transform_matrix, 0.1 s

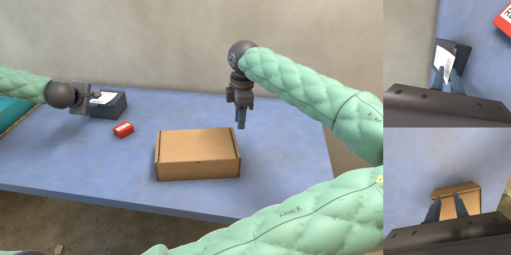R 746 -341 937, 0 0 -100, -93 -37 0, 31. L 787 213 899, 82 8 -57, -57 -6 -82, 16. Camera -33 -470 1466, 77 28 -57, 32 -95 -3
right matrix: 0.370 -0.929 -0.003 0.746 -0.929 -0.370 -0.003 -0.341 0.002 0.004 -1.000 0.937; gripper: 0.031
left matrix: 0.102 -0.569 0.816 0.787 -0.995 -0.057 0.085 0.213 -0.002 -0.820 -0.572 0.899; gripper: 0.016

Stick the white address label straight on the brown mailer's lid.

right matrix: 0.370 -0.929 -0.003 0.747 -0.929 -0.370 -0.003 -0.341 0.002 0.003 -1.000 0.936
left matrix: 0.102 -0.568 0.817 0.788 -0.995 -0.058 0.084 0.214 -0.001 -0.821 -0.571 0.898; gripper: 0.000
